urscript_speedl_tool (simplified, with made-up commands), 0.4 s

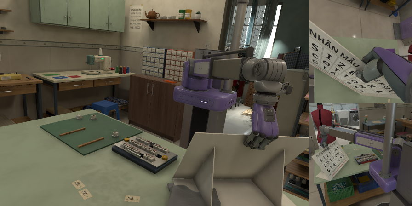R 345 279 624, -10 86 49, 11 50 -86, 6, tips 15 38 122, 21 60 122, 4 59 123, -12 56 119, -28 59 108. Base. Camera 518, 2 27 96, 100 -8 0

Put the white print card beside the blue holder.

speedl(in_tool([0.000, 0.000, 0.000, 0.00, 0.00, 0.00]), a=5)
rq_move(255)
set_thumb([0.000, -0.001, -0.002])
set_index([0.000, -0.012, -0.003])
set_middle([0.000, -0.012, 0.000])
set_ring([0.000, 0.004, 0.001])
set_little([0.000, -0.007, -0.001])
set_base([0.000, 0.000, 0.000])
